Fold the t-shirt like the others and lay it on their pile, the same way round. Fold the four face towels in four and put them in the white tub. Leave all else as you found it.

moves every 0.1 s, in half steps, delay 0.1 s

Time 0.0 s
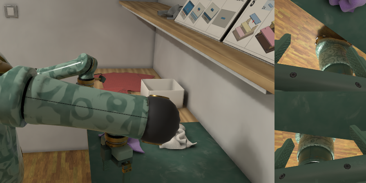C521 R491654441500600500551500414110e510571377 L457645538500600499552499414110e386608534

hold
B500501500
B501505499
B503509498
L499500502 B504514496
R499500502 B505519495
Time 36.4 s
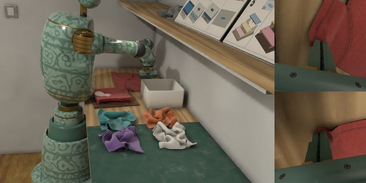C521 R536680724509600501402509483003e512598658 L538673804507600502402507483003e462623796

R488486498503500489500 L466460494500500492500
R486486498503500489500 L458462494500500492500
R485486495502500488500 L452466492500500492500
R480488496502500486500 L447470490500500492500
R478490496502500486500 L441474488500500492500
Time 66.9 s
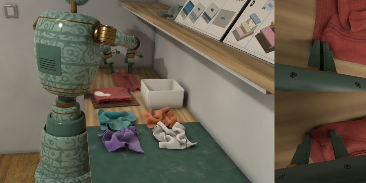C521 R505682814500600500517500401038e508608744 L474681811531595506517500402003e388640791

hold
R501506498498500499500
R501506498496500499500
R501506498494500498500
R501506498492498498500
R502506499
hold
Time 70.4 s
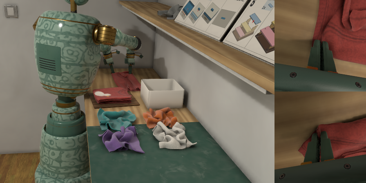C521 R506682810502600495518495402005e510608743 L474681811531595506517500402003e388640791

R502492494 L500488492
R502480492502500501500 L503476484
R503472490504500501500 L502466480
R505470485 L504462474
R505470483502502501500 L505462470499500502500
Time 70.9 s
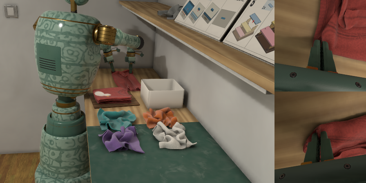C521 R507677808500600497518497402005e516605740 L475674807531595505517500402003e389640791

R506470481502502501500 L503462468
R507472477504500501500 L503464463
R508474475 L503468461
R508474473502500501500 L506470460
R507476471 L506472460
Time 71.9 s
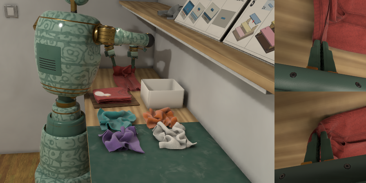C521 R511664794500600500517500401005e531598725 L478659786530595505517500402003e396637789

R506488475 L503490468
R504492480 L501492475
L500494485
hold
hold
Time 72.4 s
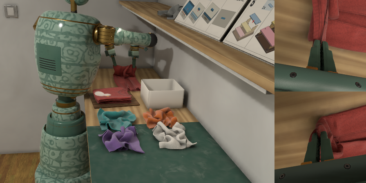C521 R512662790500600500517500401005e533597722 L478657780530595505517500402003e398636789

hold
B498499500
B492494500
B484486500
R500496494502500501500 B476479500
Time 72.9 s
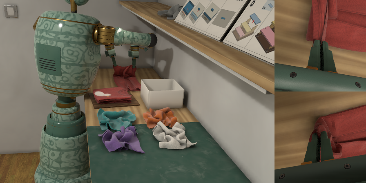C521 R512663787500600499517499401005e534597718 L479657777530595505517499402003e398636784

B469474500
B465471500
B463470500
B465471500
R500500500 B469474500
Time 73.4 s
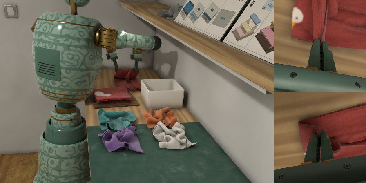C521 R517662763500600500517500401005e538597694 L483657753530595505517500401003e402636762

B476479500
B484486500
B492494500
hold
hold
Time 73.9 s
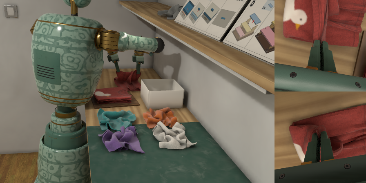C521 R518662754500600500517500401005e540597685 L485657744530595505517500402003e404636752

hold
hold
hold
hold
R502500494502500501500 L500500492502500501500
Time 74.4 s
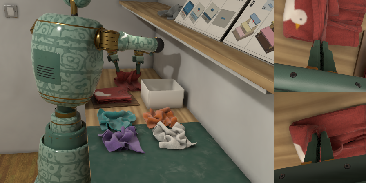C521 R518662754500600500517500401005e540597685 L485657744530595505517500401003e404636752

R503502489 L503502484
R505504483504500499500 L505506476504500501500
R506506479506500500500 L506508473506500502500
R507508477508500502500 L507510469507500504500
R508510475508500502500 L506512466507500504500
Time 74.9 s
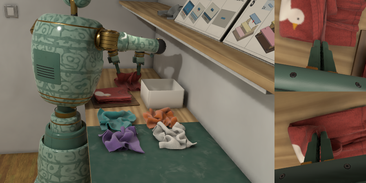C521 R520664749499600504517505402005e543598678 L486659738528596509517504402003e407637749

R507512477506500500500 L505516468508500502500
R507514477506500500500 L505518468508500502500
R508514480508500500500 L507518471507500504500
R508514480508500502500 L506518473507500504500
R508516481508500502500 L505522476507500504500
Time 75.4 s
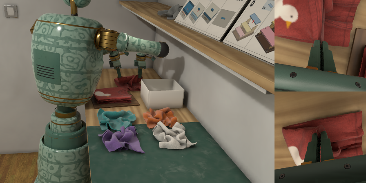C521 R522668744498599511517511402004e547601670 L488664730525596516517512402003e411638745

R505516483508500500500 L505524476508500502500
R505518483506500500500 L504526478508498502500
R505522485506500502500 L503528478505500504500
R506522487506500502500 L503530482505500504500
R506520487506500500500 L502528486506500502500
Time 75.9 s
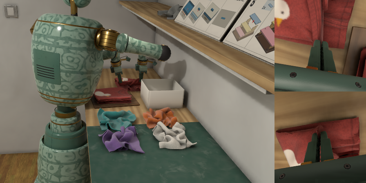C521 R524673740497598517517517403005e548604663 L490672725522595522517518403003e413639740

R505516491506500500500 L502524488506500502500
R504512493 L501516490
R503506497502500501500 L500510494501500502500
hold
hold
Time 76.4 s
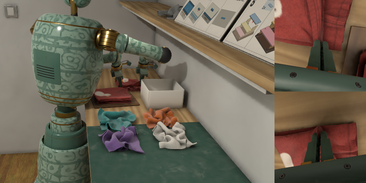C521 R525676738496598520517520404005e548606660 L490676723520595524517521404003e414640738

hold
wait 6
R496500493496502499513 L497500495494498498515
R494502486490502497518 L497502491488498498519
R496502478489500497500 L498502487486500498500
R500502471488500498500 L501502484487500500500
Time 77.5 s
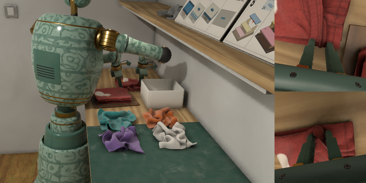C521 R524677736498599515517515403023e548605660 L490676721521596518518514403022e413641738

R503502461488500498500 L503502478489500501500
R504502457490500499500 L506500475489500501500
R505502456490500499500 L504498474490500499500
R504502457490500499500 L504500474490500499500
R505500464490500497500 L503500476489500501500
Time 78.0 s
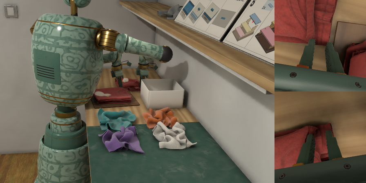C521 R525677725499600505517505402023e549603656 L491677715521597508518505402022e414641736

R505498470490500497503 L502498480491500502503
R502492480 L502492486494500500500
R500484487496500501500 L500486492496500499504
R500472492 L498474493
R501462496 L497466495
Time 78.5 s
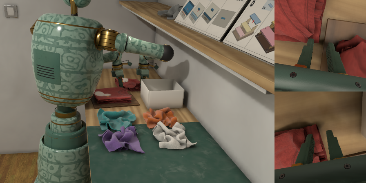C521 R526674720500600500517500401026e550601653 L491674711521598503518499402026e415641735

R500460500 L497464497
R498464499 L496468501
R498466501500500500503 L493470502e509482519
R498468506 L492470506499500502503e507472531
R498468508 L489472509e503476530
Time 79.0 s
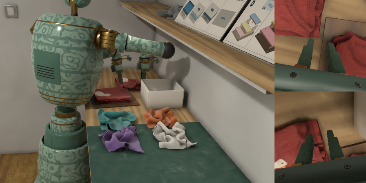C521 R526665720500600500517500401029e551596653 L490665712521598503517500402029e417637739

R497468510 L488472511
R495468511 L485474514500500500500
R495468515 L485472516e496476534
R495470517 L482474520
R492470519 L481474521
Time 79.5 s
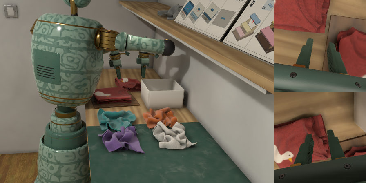C521 R525656724500600500517500401029e551593656 L486658716521598503518500402029e416631747

R494472519 L483476522
R494474519 L483476522
R495480517501500498500 L483482520
R496486513 L487488515
R498492506 L493494508
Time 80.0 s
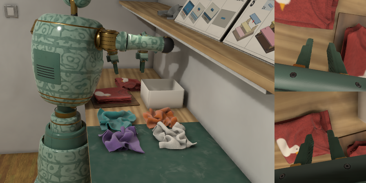C521 R524651729500600500517500401029e550591661 L482653721521598503517500402029e413628753

R499496502
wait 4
L501500498
hold
hold
L499498498
hold
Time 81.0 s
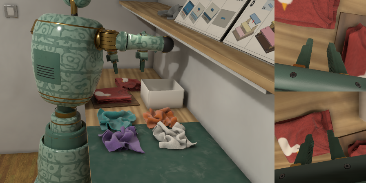C521 R524650729500600500517500401029e550591661 L482653721520598503518500402029e413627754

R498500499500500500504
R498508501
R497520503500500500504
R498532506
R496540507500500500506
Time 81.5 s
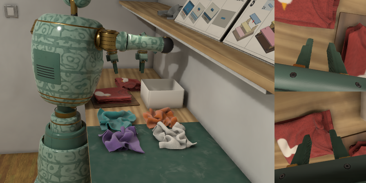C521 R523654730500600500517500401037e550593662 L482653721520598503517500402029e413627754

R496546507
R496550507500500500504
R498552506
R499552504
R498548501
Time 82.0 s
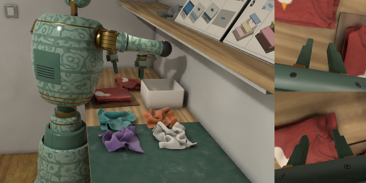C521 R523668731500600500517500401047e548599665 L482653721520598503517500402029e413627754

R498544501
R500536500
R500526500
R498512499
hold
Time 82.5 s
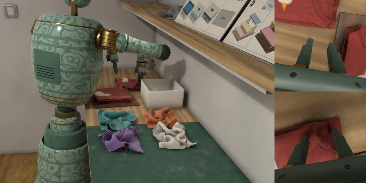C521 R523677732500600500517500401047e547603666 L482653721520598503517500402029e413627754

hold
hold
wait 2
R500498500499500502484
hold
hold
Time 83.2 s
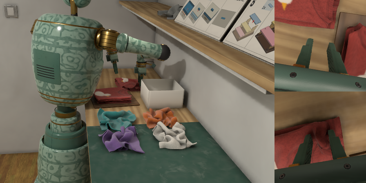C521 R523676732499600500517500401031e547603666 L482653721520598503518500402029e413627754

hold
R501500498501500498485
hold
hold
R498498499
R498498499500500500492
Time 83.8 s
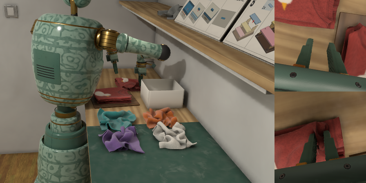C521 R523677732500600500517500401016e547603665 L482653721520598503518500402029e413627754

R498498499500500500492
R498500499500500500495
hold
R500500500
hold
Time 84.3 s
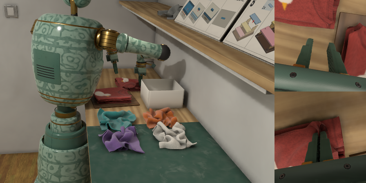C521 R523677732500600500517500401003e547603666 L482653721520598503517500402029e413627754

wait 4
R499494498
R499488496502498501500
R500484494504498501500
R500482492506500502500
R502484488506500502500
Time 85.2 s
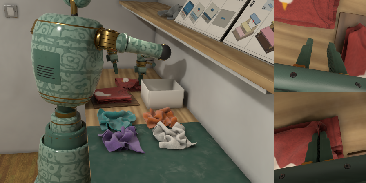C521 R523674731500600503518503402003e548602663 L482653721520598503517500402029e413627754

R500488485506500502500
R500492485508500502500
R500496485508500502500
R501502482508500502500
R501506482508500500500
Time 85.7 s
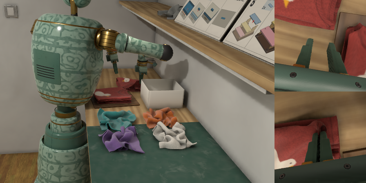C521 R523672727498600509518509402003e550602655 L482653721520598503517499402029e413627754

R501508484508500500500
R500508487508500502500
R501512490508500502500
R500514492
R499512496504500499500
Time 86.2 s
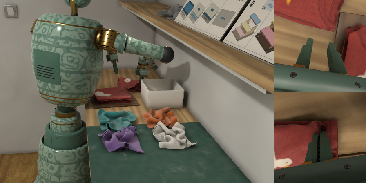C521 R523675723497599515517516403003e550603649 L482653721520598503517500402029e413627754

R501510498
R501506498502500501500
hold
hold
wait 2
R499500498494500498511
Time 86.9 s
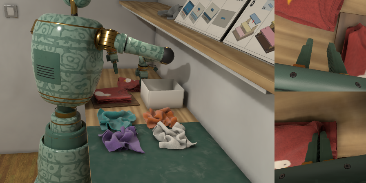C521 R524677723497599517518517403003e550604648 L482653721520598503517500402029e413627754

R500500494489500497518
R502502486482502497500
R501502475478502496500
R502502465475500494500
R504500466476500495503
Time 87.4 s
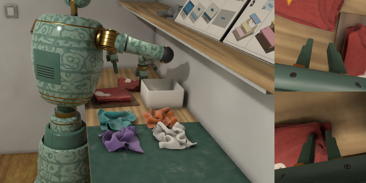C521 R524677719500600503517503401021e550602653 L482653721520598503518500402029e413627754

R501490475484500497500
R498476491
R499466498
R500460500
R499462502502500501500
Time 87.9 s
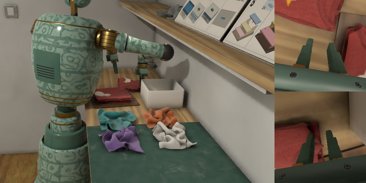C521 R524672715501600494517493402024e551599653 L482653721520598503517500402029e413627754

R499464502502500501503
R501466502502500501500
R501464504502500501500
R500464506504500501500
R500466508
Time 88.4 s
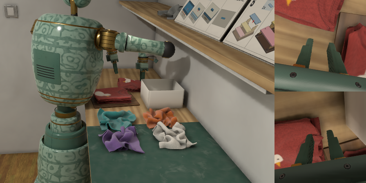C521 R525663716501600496517496402027e551595652 L482653721520598503517500402029e413627754

R500468508502500501500
R499466510502500501500
R499464510502500501503
R500466513504500501500
R501470511
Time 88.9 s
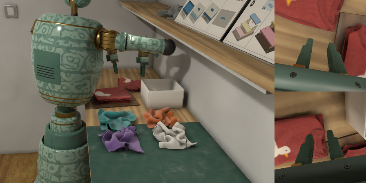C521 R525654719500600498517498401030e552592653 L482653721520598503518500402029e413627754

R501472511502500499500
R500476508
R500482506502500501500
R501490504
hold
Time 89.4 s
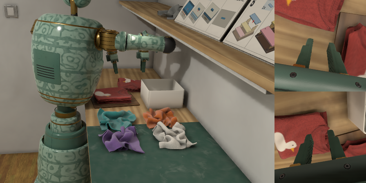C521 R525648721500600500517500401030e552589654 L482653721520598503518500402029e413627754

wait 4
R499500498
hold
hold
hold
B500500498
B500502492
